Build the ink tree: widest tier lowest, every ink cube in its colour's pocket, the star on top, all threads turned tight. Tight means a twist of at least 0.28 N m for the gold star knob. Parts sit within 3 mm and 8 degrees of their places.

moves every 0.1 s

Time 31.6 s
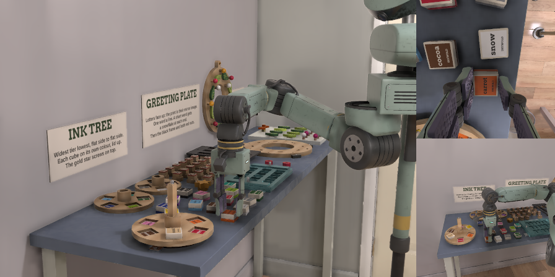C511 R513606557500600500592500461034e552547638

hold
hold
R500494500
R500484500
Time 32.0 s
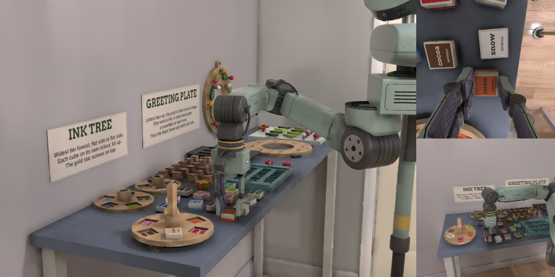C511 R513606557500600500592500461033e552547638

R498476498500502500500
R494473495500506500500
R489476490500511500500
R484480484500515500500
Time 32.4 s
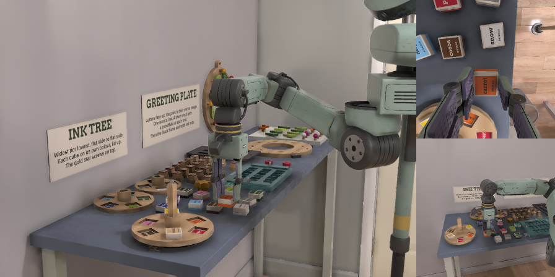C511 R511595555500600500588500453033e551541635

R480486481500517500500
R478490479500518500500
R477494479500518501500e478498479
R477498479500518501500e475510481
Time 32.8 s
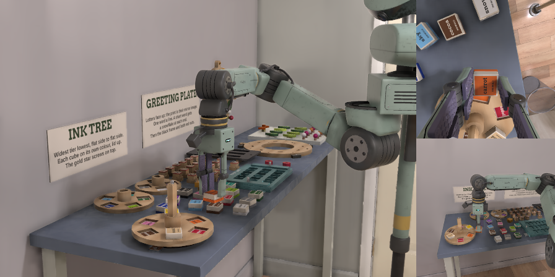C511 R502590546500600501574500432033e543536626

R478502479499516500500e477509481
R480506481500513500500e482502481
R485508486500509501500
R492512493
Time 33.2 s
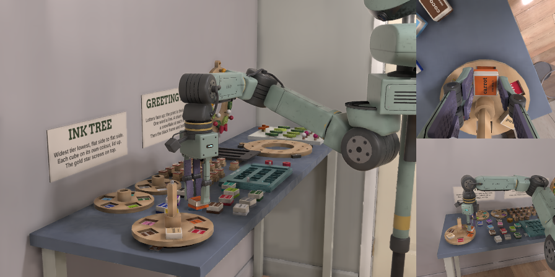C511 R494592539500600500559500419033e534538619

R497510498
R500505499
hold
hold
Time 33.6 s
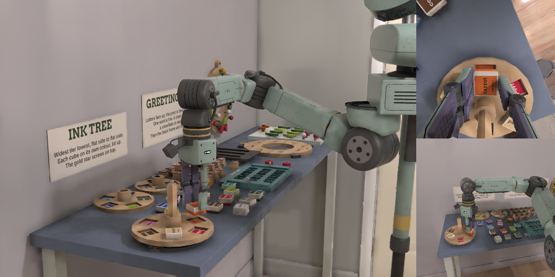C511 R493595538500600500559500419033e534539619

R500500501
hold
hold
R500500501
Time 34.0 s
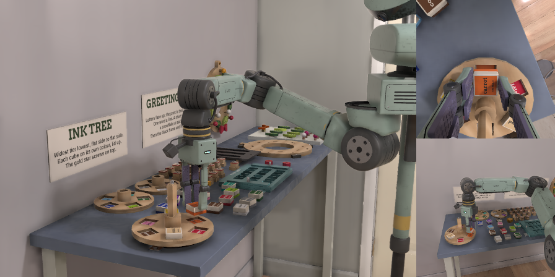C511 R493595538500600500559500419033e534539619

hold
hold
hold
R500506500
R500512500
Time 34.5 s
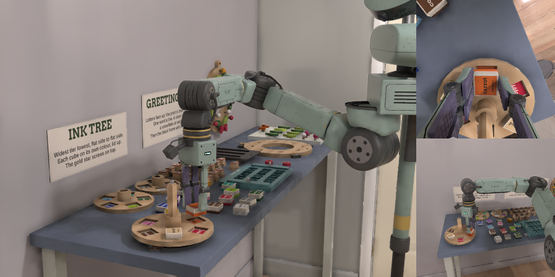C511 R493597538500600500559500419033e534540619

R500513500
R500510500
R500508500
R500507500500501500500
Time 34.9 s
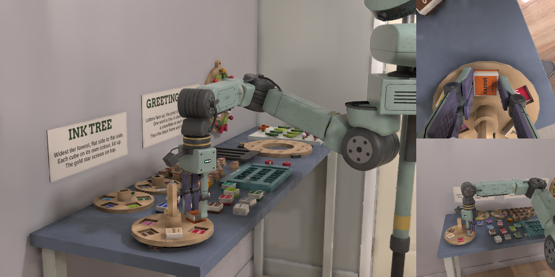C511 R493601538500600500559500419033e533542619

hold
hold
hold
R500501500500500500510
R500501500500500500508
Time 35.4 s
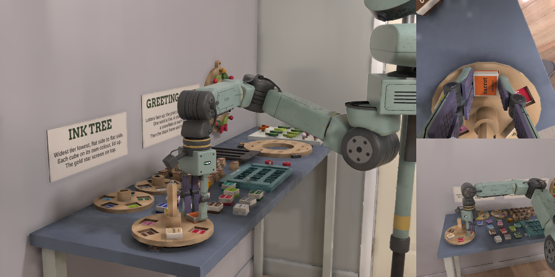C511 R493602538500600500558500419036e533542619

hold
hold
R500494501
R501486503
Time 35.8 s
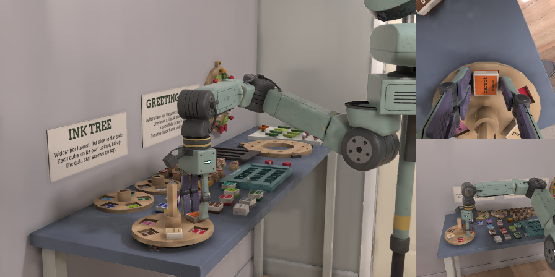C511 R493600539500600500558500419042e533542619

R503482510500504500500
R507486520500509500500
R511491528500514500500
R512493532500518500500
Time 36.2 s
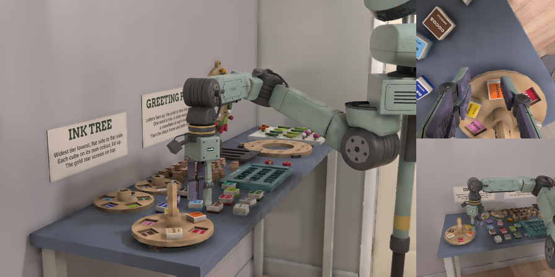C511 R496595547499600500545500411042e540538625

R512495533500519500500
R512496534500519499500
R512497533500519499500
R512498533500519499500
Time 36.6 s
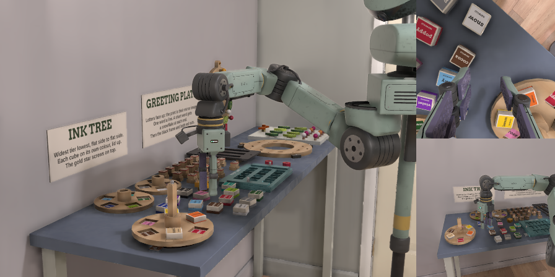C511 R501593562500600499519500402042e552536634

R512498533500519500500e530499518
R513498533501519500500e527510520
R513499533501519500500e525517520
R512501534500520499500
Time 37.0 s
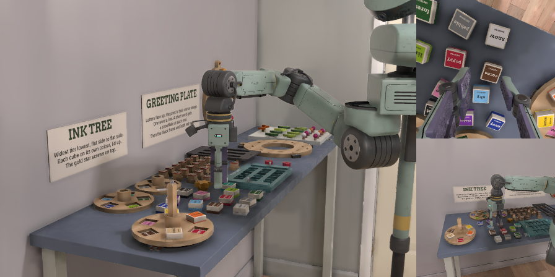C511 R507592576499600500491500400042e565540643

R512502533500518499500
R512503531501516500500
R509506524501512500500
R505509514
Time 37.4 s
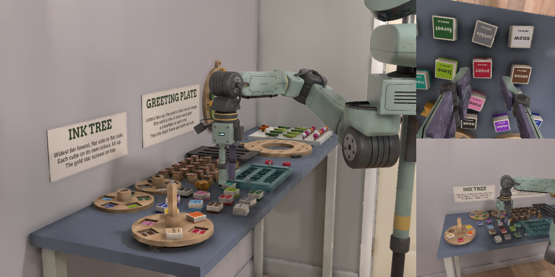C511 R511594587500600500470500404042e577541648

R502509506
R501505502500500500500
hold
hold
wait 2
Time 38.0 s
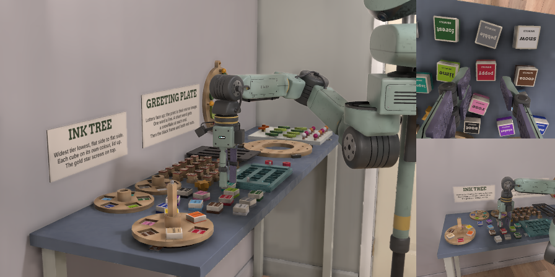C511 R512596588500600500470500405042e578542649

hold
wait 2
R501507499
R502514499
R502520499
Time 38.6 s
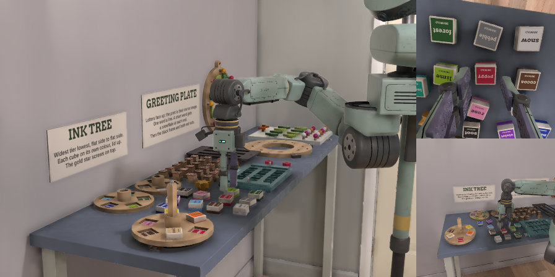C511 R512600588500600500470500404042e578543649

R501522500
R500517499
R501512500
R501506500
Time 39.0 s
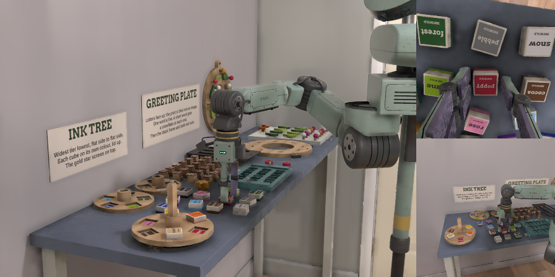C511 R512607587500600500470500404042e578546650

hold
hold
R500500500500500500476
hold
hold
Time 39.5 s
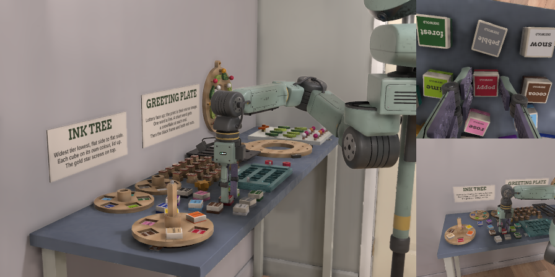C511 R512607588500600500470500405034e578546650

hold
hold
hold
hold
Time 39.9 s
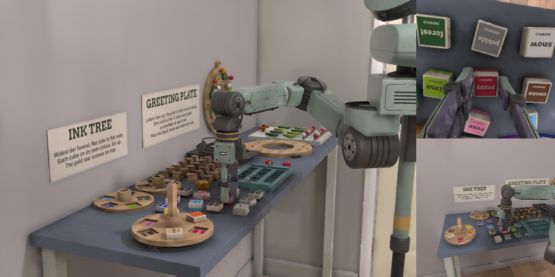C511 R512607588500600500470500404034e578546650

hold
R500498500
R500488500
R499477499
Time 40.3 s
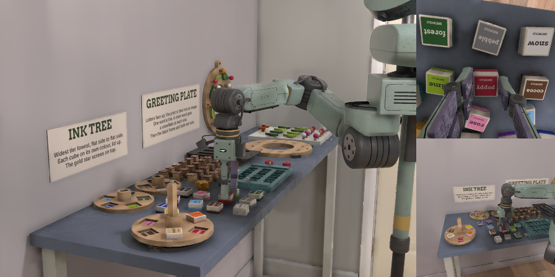C511 R512604587500600500470500405033e578545650

R499470496
R498470490500501499500
R493475475
R489481460500502500500e465484481
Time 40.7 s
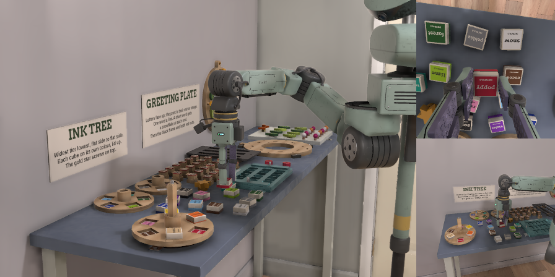C511 R510592580500600500469500405033e575539647

R486488449500503500500e456487477
R486493446500503500500e449501476
R486496446500503500500e450503473
R485499447499503501500e456497468
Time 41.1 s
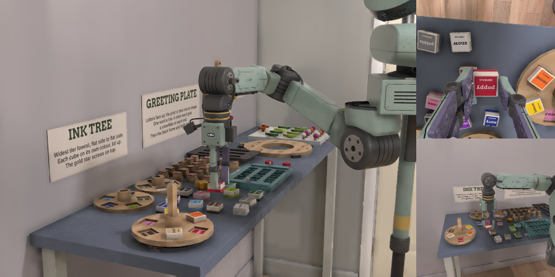C511 R504589558501600501465501406033e554537636

R485500446499503501500e456501465
R486501446500503501500e455509464
R486503447500503500500e459506461
R486505447499503500500
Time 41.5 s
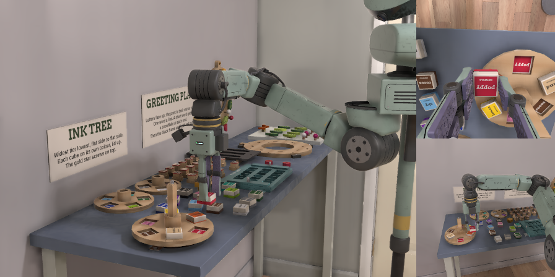C511 R498590536501600501461501408033e536538620

R487507451
R490509461500502501500
R493511476
R497512490
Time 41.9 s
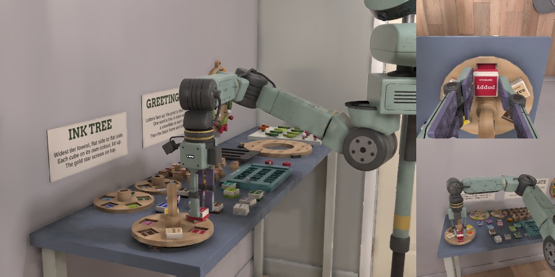C511 R495594521500600501459501409033e526537606

R499509499
hold
hold
hold
R500506500499499500500
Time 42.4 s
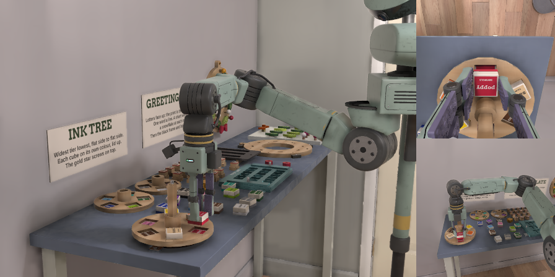C511 R495596521500600500459500409033e526538606

R500512500
R500513501
R501510501
R501508500
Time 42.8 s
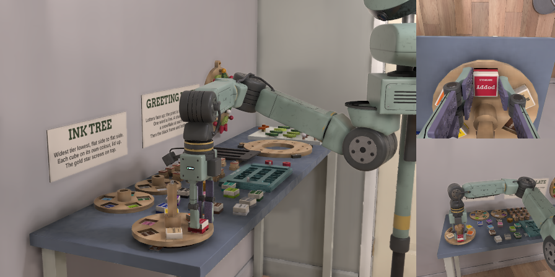C511 R495600522500600500459500409033e526540607

R500506500
R499504500
hold
hold
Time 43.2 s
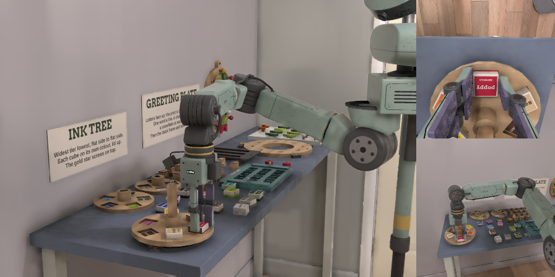C511 R495602522500600500459500409033e525541607

R500501500500500500510
R500501500500500500508
hold
hold
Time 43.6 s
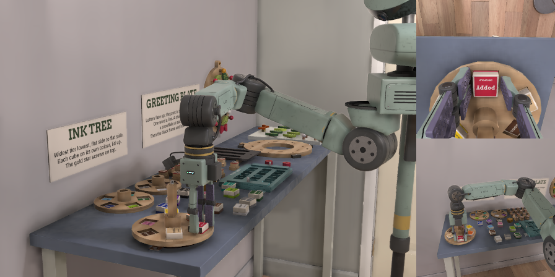C511 R495602522500600500459500409042e525541607

R500494500
R500484500
R500479509
R500482523500502500500
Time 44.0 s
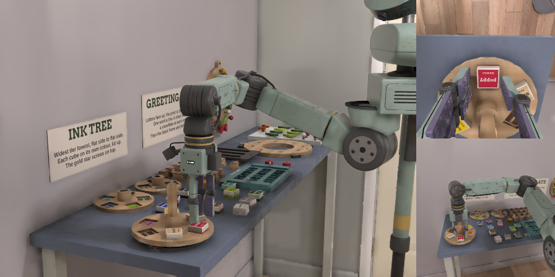C511 R495596524500600500459500409042e527539608

R500488538500503500500
R500492548500504500500e525502536
R500495554500505500500e528505538
R500496556500505499500e530505537
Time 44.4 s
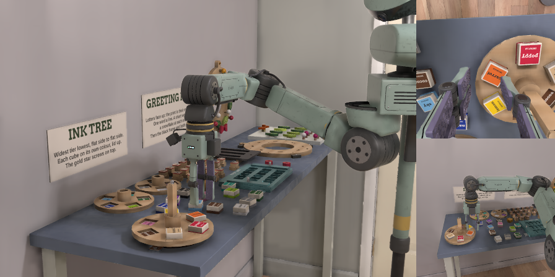C511 R495593544499600499453499412042e537539622

R500497555501505499500e531504534
R500498553501505500500
R500500556501505500500
R500500555500505500500
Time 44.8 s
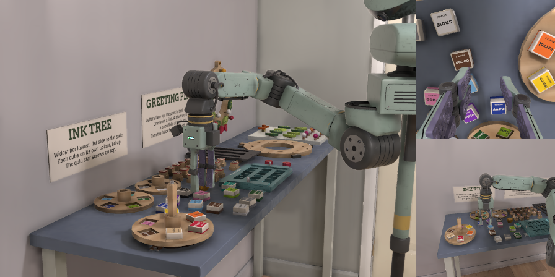C511 R495592567500600500447500415042e550541635

R499500555500505500500
R499501554501505500500
R500503551501504499500
R500505545500504499500
